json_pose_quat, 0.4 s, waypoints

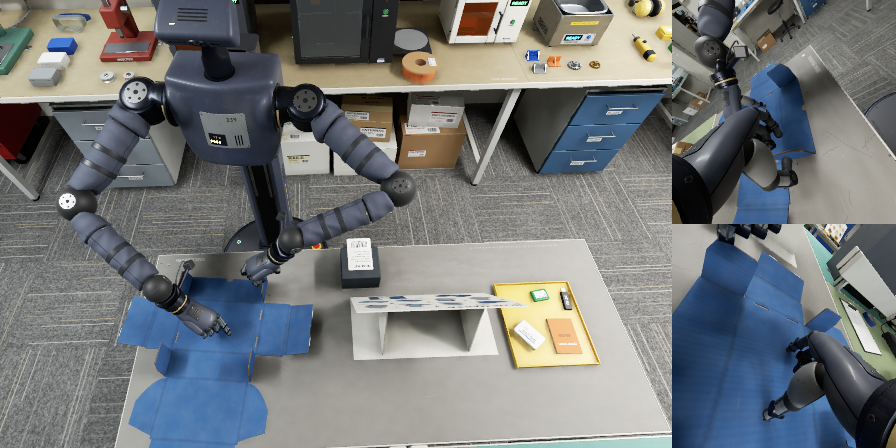R 538 -35 14, 1 1 -100, 34 94 1, 68, tips 13 -11 123, 14 100 125, 7 44 69, -10 41 62, -22 40 56. L 399 103 86, 0 0 -100, -26 97 0, 20, tips 16 -23 106, 17 -71 108, 6 -44 74, -10 -40 66, -22 -39 60. Base. Camera 934 361 1186, -56 -4 -83, -7 100 0
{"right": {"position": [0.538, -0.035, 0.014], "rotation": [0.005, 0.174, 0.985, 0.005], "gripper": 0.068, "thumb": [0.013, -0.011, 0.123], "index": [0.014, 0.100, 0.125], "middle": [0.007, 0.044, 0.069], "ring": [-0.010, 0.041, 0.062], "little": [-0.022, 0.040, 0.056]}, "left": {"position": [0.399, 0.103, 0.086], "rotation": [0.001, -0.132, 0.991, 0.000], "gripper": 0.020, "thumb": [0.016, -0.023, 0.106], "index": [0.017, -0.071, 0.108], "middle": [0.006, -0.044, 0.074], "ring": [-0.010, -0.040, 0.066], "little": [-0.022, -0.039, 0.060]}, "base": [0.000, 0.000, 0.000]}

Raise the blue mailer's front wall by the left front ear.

{"right": {"position": [0.535, -0.037, 0.001], "rotation": [0.000, 0.173, 0.985, 0.000], "gripper": 0.052, "thumb": [0.015, -0.005, 0.125], "index": [0.015, 0.098, 0.126], "ring": [-0.010, 0.042, 0.061], "little": [-0.021, 0.040, 0.055]}, "left": {"position": [0.400, 0.103, 0.074], "gripper": 0.013, "thumb": [0.017, -0.028, 0.106], "index": [0.018, -0.066, 0.108], "middle": [0.006, -0.044, 0.075], "ring": [-0.010, -0.040, 0.067], "little": [-0.021, -0.039, 0.060]}}
